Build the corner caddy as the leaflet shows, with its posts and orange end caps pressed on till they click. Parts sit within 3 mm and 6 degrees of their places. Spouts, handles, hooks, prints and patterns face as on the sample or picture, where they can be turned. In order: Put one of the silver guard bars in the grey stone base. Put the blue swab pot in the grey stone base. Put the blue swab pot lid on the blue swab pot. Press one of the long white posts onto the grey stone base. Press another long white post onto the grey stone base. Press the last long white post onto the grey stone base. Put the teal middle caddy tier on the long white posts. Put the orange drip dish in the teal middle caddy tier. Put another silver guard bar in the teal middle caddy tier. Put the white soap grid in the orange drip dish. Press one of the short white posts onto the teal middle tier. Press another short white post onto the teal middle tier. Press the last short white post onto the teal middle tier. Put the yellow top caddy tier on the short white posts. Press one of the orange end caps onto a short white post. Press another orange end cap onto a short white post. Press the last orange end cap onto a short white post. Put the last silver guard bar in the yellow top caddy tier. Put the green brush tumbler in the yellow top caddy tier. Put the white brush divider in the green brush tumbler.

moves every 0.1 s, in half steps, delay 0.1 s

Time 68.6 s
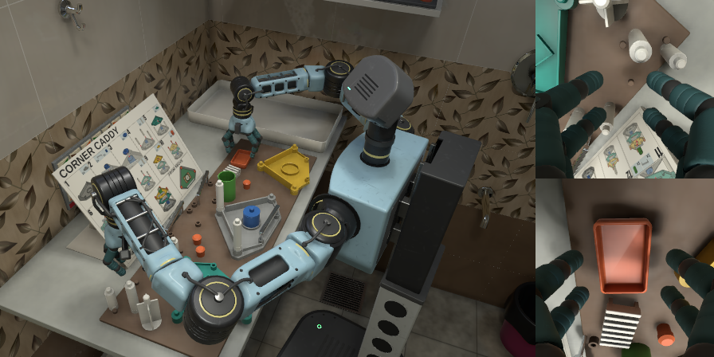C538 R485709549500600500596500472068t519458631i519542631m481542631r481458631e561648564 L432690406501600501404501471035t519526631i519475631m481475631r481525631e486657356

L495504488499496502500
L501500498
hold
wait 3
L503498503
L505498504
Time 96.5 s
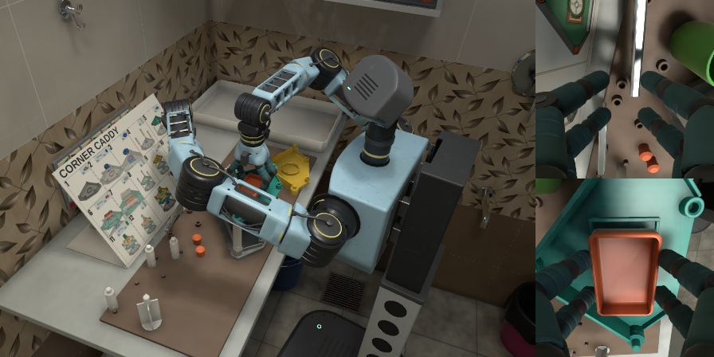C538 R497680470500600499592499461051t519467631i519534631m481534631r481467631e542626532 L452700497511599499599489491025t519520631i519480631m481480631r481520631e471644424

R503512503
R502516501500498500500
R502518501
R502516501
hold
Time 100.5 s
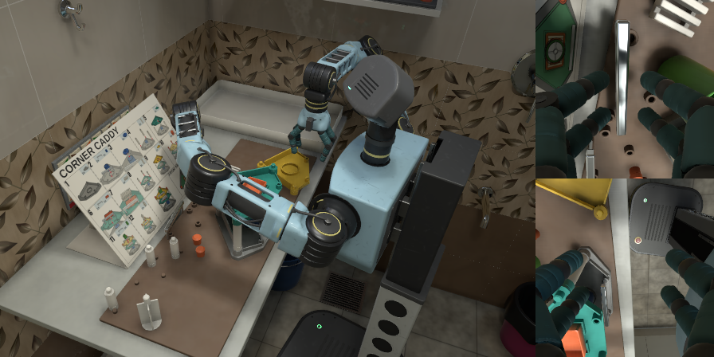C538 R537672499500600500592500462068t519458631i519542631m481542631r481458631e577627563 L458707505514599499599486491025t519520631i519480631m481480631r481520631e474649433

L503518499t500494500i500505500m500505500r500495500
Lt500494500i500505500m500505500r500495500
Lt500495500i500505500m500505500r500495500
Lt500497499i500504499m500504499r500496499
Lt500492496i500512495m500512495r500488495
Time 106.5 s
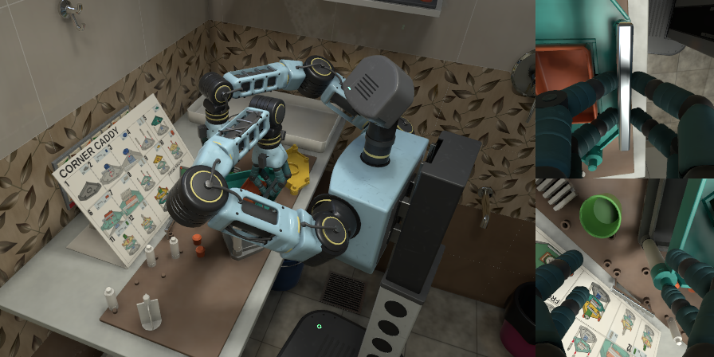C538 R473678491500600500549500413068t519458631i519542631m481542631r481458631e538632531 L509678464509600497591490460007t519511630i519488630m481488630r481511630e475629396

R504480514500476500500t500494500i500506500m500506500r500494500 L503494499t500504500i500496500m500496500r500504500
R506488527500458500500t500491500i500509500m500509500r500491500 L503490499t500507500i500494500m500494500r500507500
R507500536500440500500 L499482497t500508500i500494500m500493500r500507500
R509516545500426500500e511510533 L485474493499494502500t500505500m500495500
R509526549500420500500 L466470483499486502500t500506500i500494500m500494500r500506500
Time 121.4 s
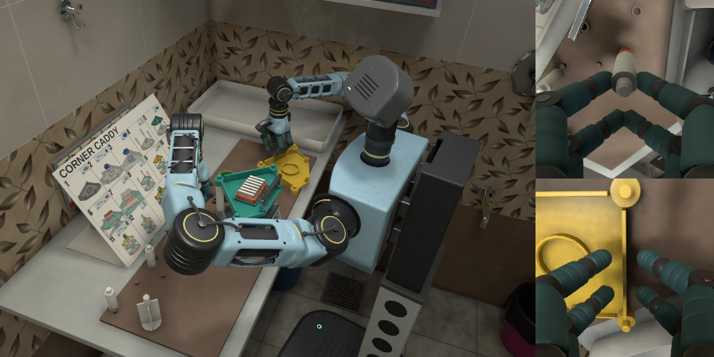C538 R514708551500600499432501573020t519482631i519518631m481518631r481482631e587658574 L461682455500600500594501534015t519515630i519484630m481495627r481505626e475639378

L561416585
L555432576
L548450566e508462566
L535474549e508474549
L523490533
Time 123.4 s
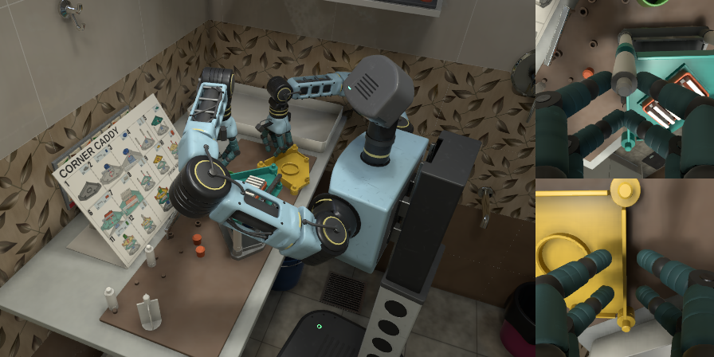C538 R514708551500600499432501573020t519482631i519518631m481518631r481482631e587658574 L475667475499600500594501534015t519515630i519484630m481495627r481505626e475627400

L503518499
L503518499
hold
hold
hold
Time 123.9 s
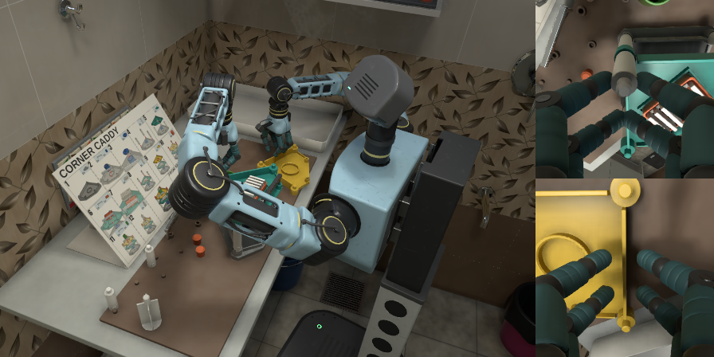C538 R514708551500600499432501573020t519482631i519518631m481518631r481482631e587658574 L476670475499600498594502534015t519515630i519484630m481495627r481505626e475628401

hold
L501506496
L501512496
L501518498
L503522499
L501526498
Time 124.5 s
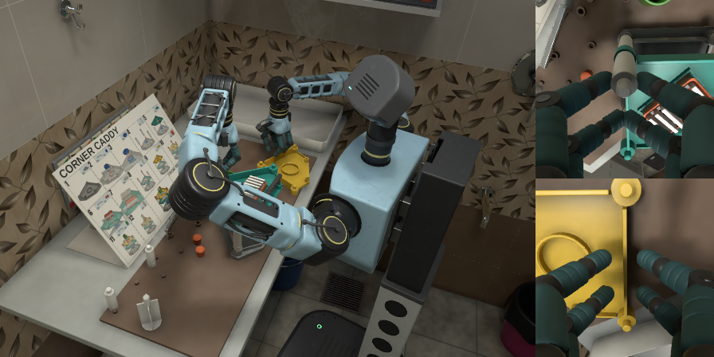C538 R515708551500600499432500573020t519482631i519518631m481518631r481482631e587658574 L476671475498600499594502534014t519515630i519484630m481495627r481505626e475628400

L501526498
L501526498
hold
hold
L501512498
L501502498t500484493i500527487m500517490r500484490
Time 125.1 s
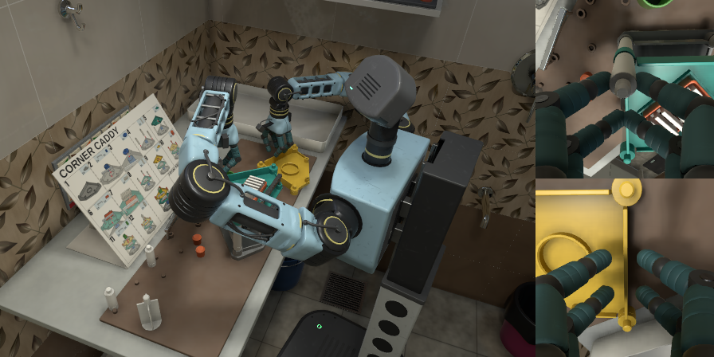C538 R515708551500600499432500573020t519482631i519518631m481518631r481482631e587658574 L476671475497600501594502534014t519514629i519484630m481495627r481505626e474629400

L501498498t500494498i500510497m500506497r500494497
L501498498t500501500i500499500m500499500r500501500
L501498496498500499500t500503500i500497500m500497500r500503500
L501496496t500504500i500495500m500495500r500505500
L501490496t500509500i500491500m500487502r500513502
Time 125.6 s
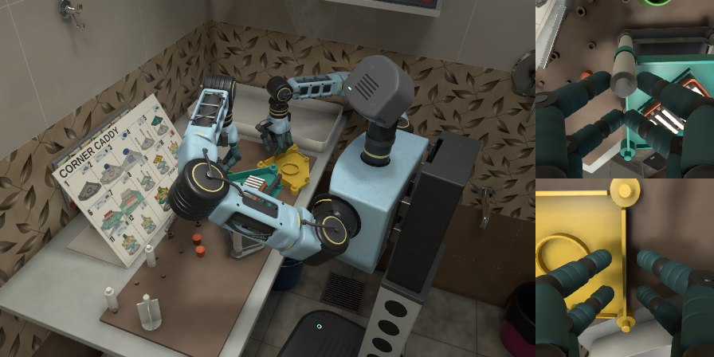C538 R514708551500600499432501573020t519482631i519518631m481518631r481482631e587658574 L476671475498600499594502534019t519517630i519481630m481493627r481507627e474629400

L501480496t500509501m500486503r500515503
L498464493t500505501i500497500m500487503r500513503
L490452484i500500501r500509502e510484495
L475454467t500500501i500501501m500495502r500505502e509488478
L458470447m500497501r500503501
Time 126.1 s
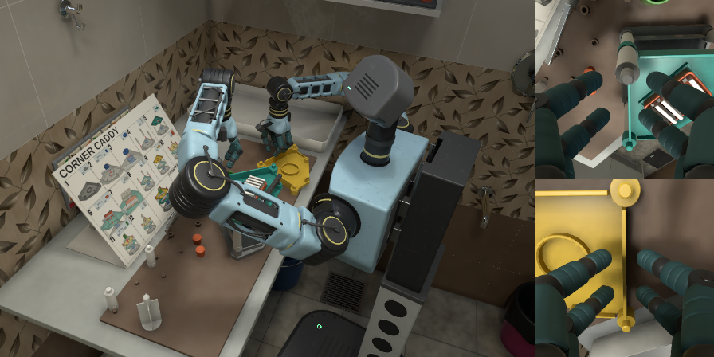C538 R514708551500600499432501573020t519482631i519518631m481518631r481482631e587658574 L475665474499600499594502534034t519525630i519474630m481478630r481522630e475627400

L442504427r500502501
L429538414
L422566408500500500500
L423580406501500498500
L423584406e506554422
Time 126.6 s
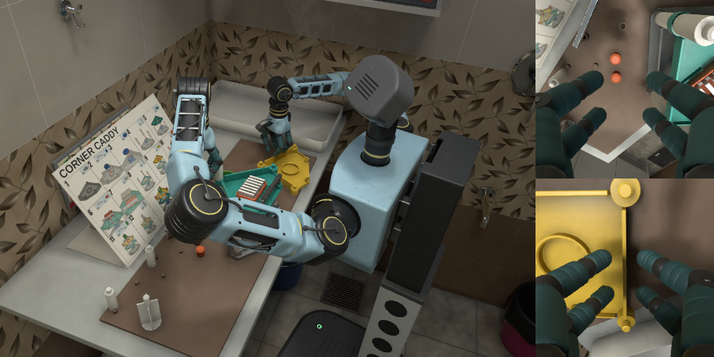C538 R514708551500600499432501573020t519482631i519518631m481518631r481482631e587658574 L462668459499600499594501534034t519525631i519475631m481475631r481525631e475632387

L425586407
L425588407
L426588409
L434582418
L444574432
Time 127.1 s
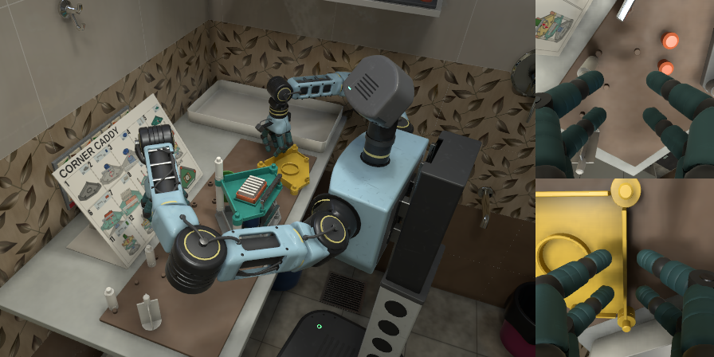C538 R514708551500600499432501573020t519482631i519518631m481518631r481482631e587658574 L444687439500600500594500534034t519525631i519475631m481475631r481525631e477645371

L461558452
L474544469
L488524484502500501500
hold
hold
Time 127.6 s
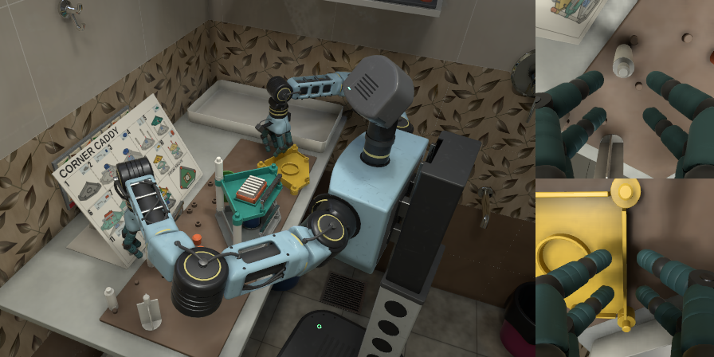C538 R514708551500600499432501573020t519482631i519518631m481518631r481482631e587658574 L435700428500600500594500533034t519525631i519475631m481475631r481525631e479651365

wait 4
L504498501
hold
hold
hold
L502514501
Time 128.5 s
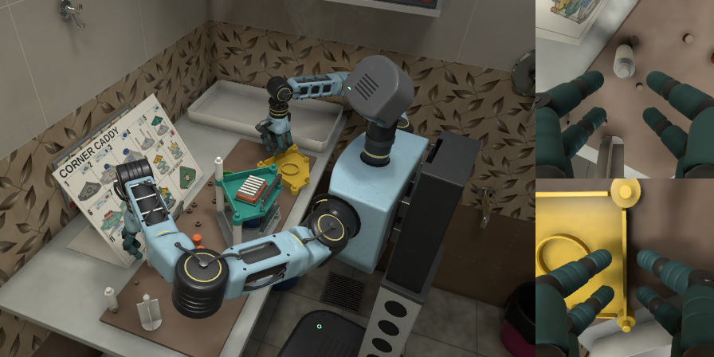C538 R514708551500600499432501573020t519482631i519518631m481518631r481482631e587658574 L435700428500600500594500534034t519525631i519475631m481475631r481525631e479651365

L502528501t500494500i500506500m500506500r500494500
L502538501t500497499i500503499m500503499r500496499
L503536499t500490497i500515495m500515495r500484495
L503526499t500495500i500505500m500505500r500495500
L503518499t500497501
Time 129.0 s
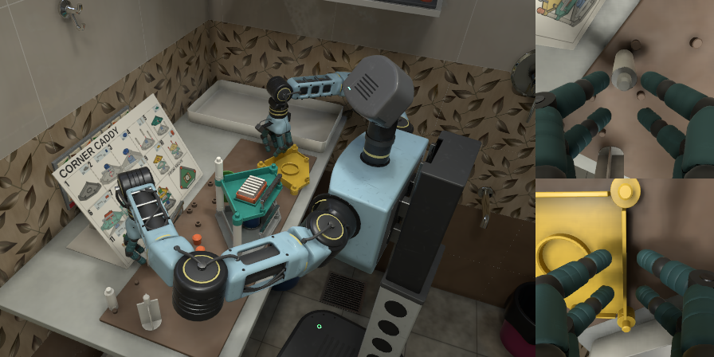C538 R514708551500600499432501573020t519482631i519518631m481518631r481482631e587658574 L435706429500600500594500534020t519519630i519482629m481483629r481517629e479652365

Lt500504501i500495502m500500502r500500502
Lm500502501r500498501
Lt500491497i500513496m500512496r500488496
Lt500481493i500526489m500523489r500477489
Lt500498501i500503501m500500501r500501501
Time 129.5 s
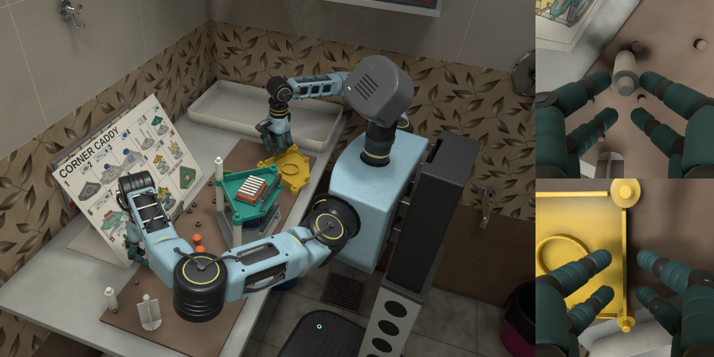C538 R514708551500600499432501573020t519482631i519518631m481518631r481482631e587658574 L435708429500600500594500534017t519517630i519484630m481489629r481511629e479653365

Lt500497499i500508497m500503499r500497499
Lt500489496i500520491m500513494r500487494
Lt500483492i500528485m500522487r500477487
Lt500485493i500524488m500517490r500482490
Lt500485494i500523489m500517491
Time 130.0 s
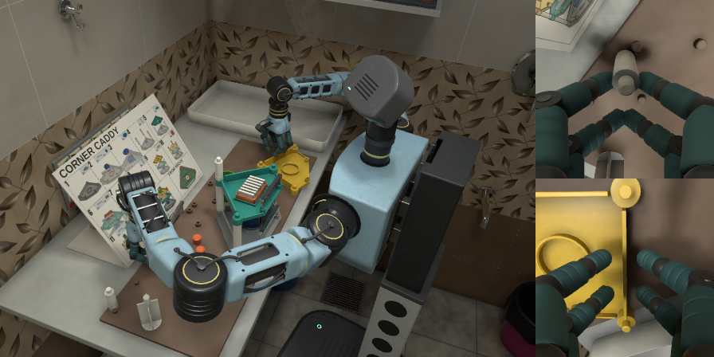C538 R514708551500600499432501573020t519482631i519518631m481518631r481482631e587658574 L435708429500600501594500534015t519516630i519485630m481495628r481505628e479653365

Lt500486495i500522490m500516492r500484492
Lm500515492
Lr500485492
Lt500487495i500521491m500514493r500486492
L502492501t500488496i500520492m500513494r500487493
L504480499t500486494i500523489m500516491r500484490
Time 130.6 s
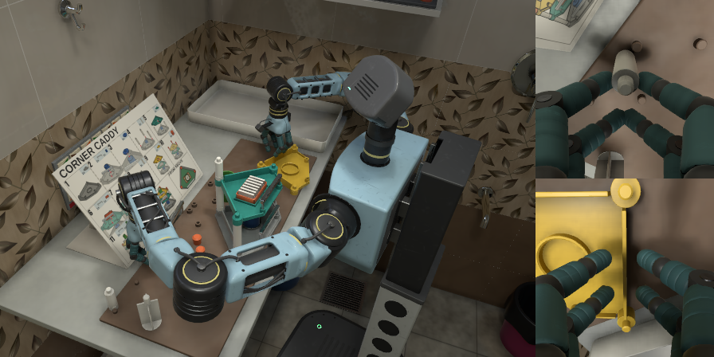C538 R514708551500600499432501573020t519482631i519518631m481518631r481482631e587658574 L435708429500600500594500534015t519516630i519485630m481494628r481505628e479653365

L518462504t500479491i500532482m500525484r500475484e502486501
L536444505t500478490i500533481m500526483r500474483e505482497
L562424509t500478489i500533480m500526482r500474482e511478491
L586412515
L606404517
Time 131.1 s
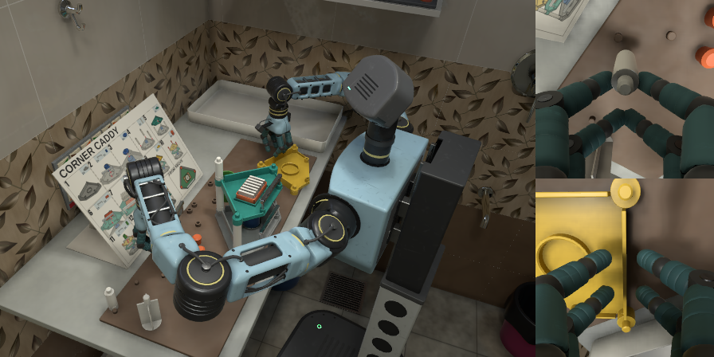C538 R514708551500600499432501573020t519482631i519518631m481518631r481482631e587658574 L442697430500600501594500534014t519515630i519485630m481495628r481505628e480651364

L618402519
L624402521
L625404521
L627408522
L625416521
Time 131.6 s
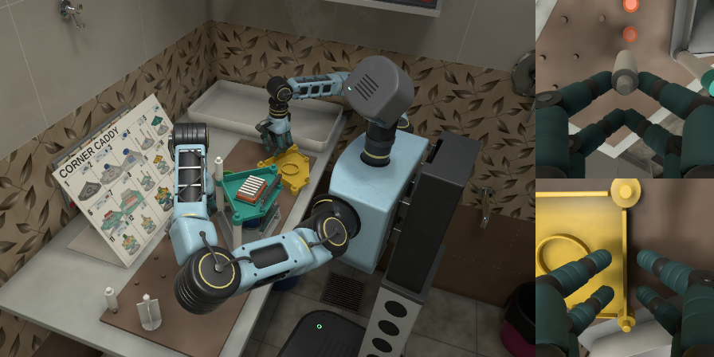C538 R514708551500600499432501573020t519482631i519518631m481518631r481482631e587658574 L468675434499600501594501534014t519515630i519485630m481495628r481505628e482645362

L612436517e503452522
L594460513
L568486509
L544502506
L522506503
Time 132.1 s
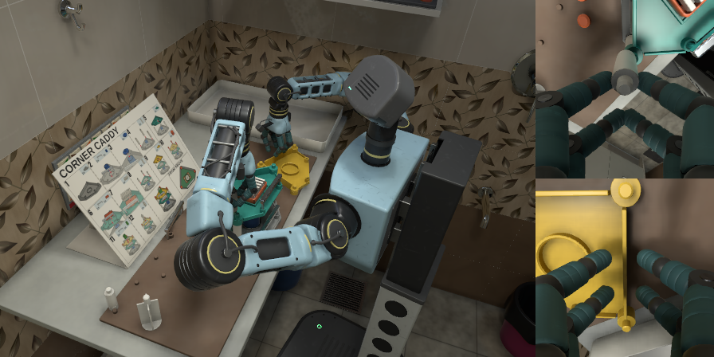C538 R514708551500600499432501573020t519482631i519518631m481518631r481482631e587658574 L489665438499600500594501534014t519515630i519485630m481495628r481505628e483636366

L510504501
hold
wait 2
L503502499499500502500
L503506497499500504500
L503512497
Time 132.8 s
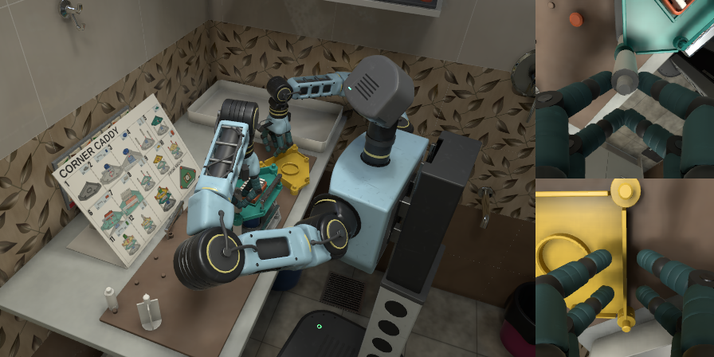C538 R514708551500600499432501573020t519482631i519518631m481518631r481482631e587658574 L491666438500600500594500534014t519515630i519485630m481495628r481505628e483636366

L503516497
L503518497499500502500
L503516499
L503512499
hold
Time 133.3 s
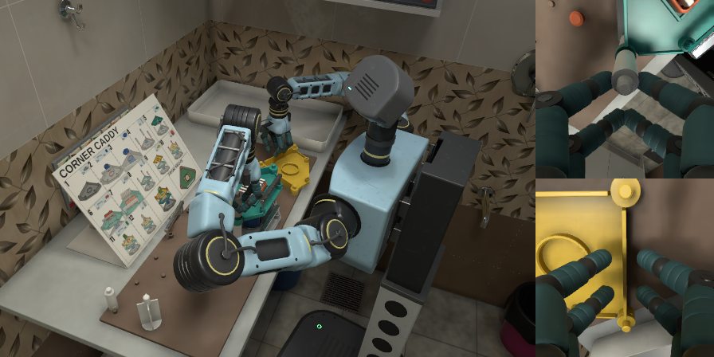C538 R514708551500600499432501573020t519482631i519518631m481518631r481482631e587658574 L491669438498600500594502534014t519515630i519485630m481495628r481505628e483637365

hold
hold
L503506499
L503512499
L503516499
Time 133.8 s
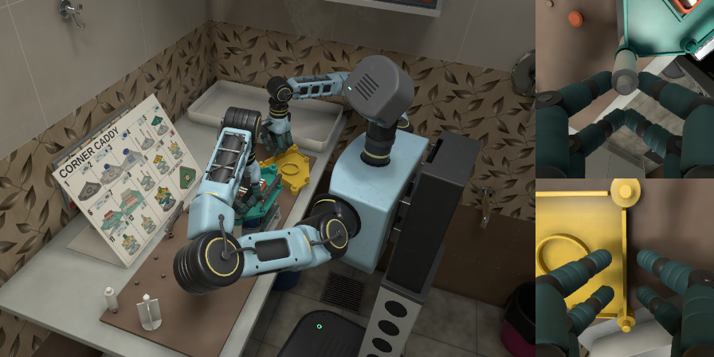C538 R514708551500600499432501573020t519482631i519518631m481518631r481482631e587658574 L491671438498600500594502534014t519515630i519485630m481495628r481505628e483638365

L503518499
L500522500498500499500t500480490i500534479
L500524500
L500522500
Lt500480491i500534481
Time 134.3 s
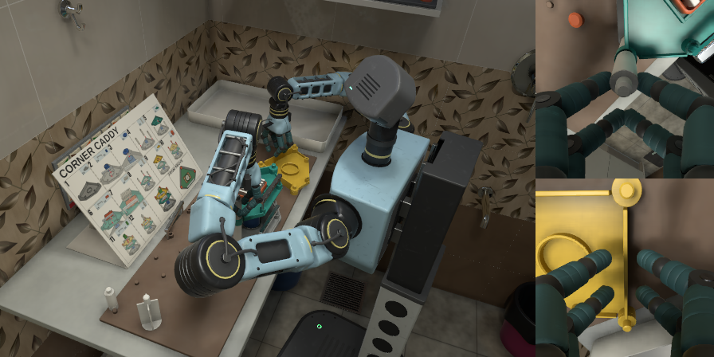C538 R514708551500600499432500573020t519482631i519518631m481518631r481482631e587658574 L491672438497600501594503534014t519514628i519485630m481495628r481505628e483639365

hold
hold
L502510501
L502500501t500485494i500526487m500520487r500480487
L500498500t500495499i500509497m500507497r500493497
L502498501t500501500i500499500m500499500r500501500
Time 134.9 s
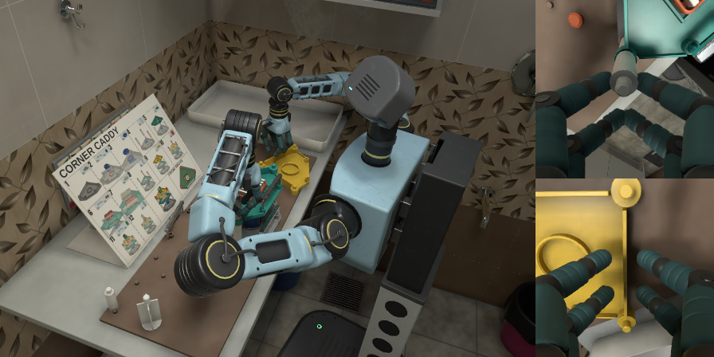C538 R514708551500600499432501573020t519482631i519518631m481518631r481482631e587658574 L491672438497600500594502534014t519515629i519484630m481495628r481505628e483639365

L503498499t500503500i500497500m500497500r500503500
L503496499t500504500i500495500m500495500r500505500
L503490499t500510501i500491500m500485501r500515501
L503480499t500510502i500491501m500485502r500515502
L499460497t500505502i500496501m500487502r500514502
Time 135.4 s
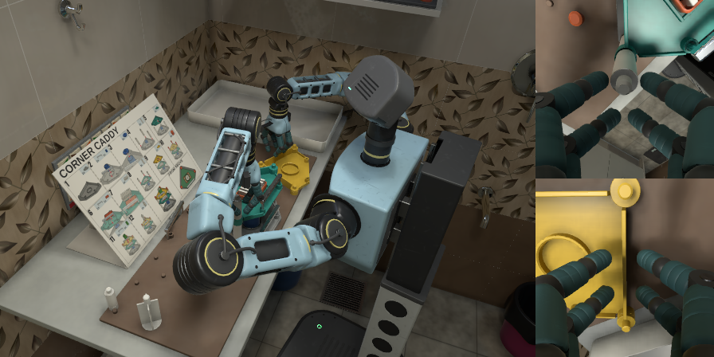C538 R514708551500600499432501573020t519482631i519518631m481518631r481482631e587658574 L491671438498600499594502534029t518522630i519477630m481486629r481514629e483638366

L494442494m500492501
L476436482
L457442471e509494490
L429470454
L409500442500500500500r500501500
